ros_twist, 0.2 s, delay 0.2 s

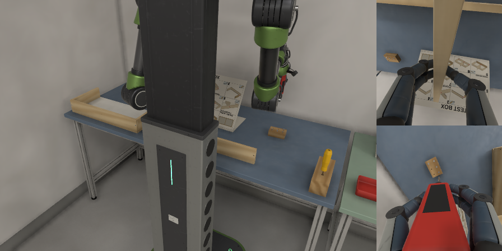R 597 -154 274, -1 1 -100, -97 25 1, 35, tips 0 -27 145, 12 25 146, -12 25 146. L 373 185 245, 37 -10 -92, 2 99 -10, 8, tips 0 15 144, 12 -10 146, -12 -11 145. Base. Camera -880 -494 905, 74 45 -50, 51 -86 -1

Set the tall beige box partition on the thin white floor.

right_twist: {linear: {x: -0.003, y: 0.001, z: -0.124}, angular: {x: 0.02, y: 0.00, z: 0.00}}
right_gripper: {position: 0.020}
right_thumb: {thumb_x: 0.000, thumb_y: 0.000, thumb_z: 0.000}
right_index: {index_x: 0.000, index_y: 0.000, index_z: 0.000}
right_middle: {middle_x: 0.000, middle_y: 0.000, middle_z: 0.000}
left_twist: {linear: {x: 0.000, y: 0.000, z: 0.000}, angular: {x: 0.00, y: 0.00, z: 0.00}}
left_gripper: {position: 0.000}
left_thumb: {thumb_x: 0.000, thumb_y: 0.000, thumb_z: 0.000}
left_index: {index_x: 0.000, index_y: 0.000, index_z: 0.000}
left_middle: {middle_x: 0.000, middle_y: 0.000, middle_z: 0.000}
cmd_vel: {linear: {x: 0.000, y: 0.000}, angular: {z: 0.00}}
